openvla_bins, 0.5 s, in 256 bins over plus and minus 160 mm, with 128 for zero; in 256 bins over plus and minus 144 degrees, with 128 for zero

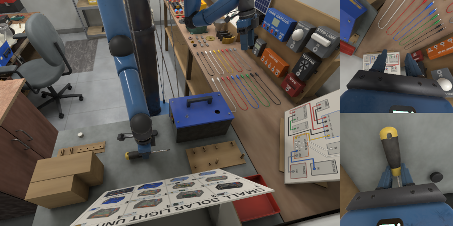R -111 184 757, -4 65 76, -18 -75 64, 26. L 379 -331 810, 28 80 54, 70 -55 45, 50. Base. Camera 726, -1 -64 -76

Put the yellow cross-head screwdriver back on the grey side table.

128 135 136 128 128 128 1 128 128 128 128 128 128 135 128 128 128
